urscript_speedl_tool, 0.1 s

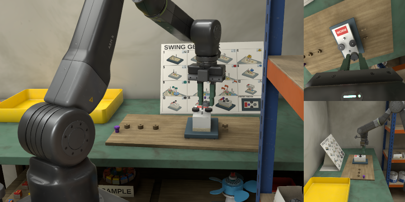R 163 339 1067, 0 100 0, 91 0 -42, 25. Base. Camera 467, -1 30 96, 100 4 0

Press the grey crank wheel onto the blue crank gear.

speedl(in_tool([0.017, -0.044, 0.006, 0.00, 0.00, -0.69]), a=5)
rq_move(254)
set_base([0.000, 0.000, 0.00])
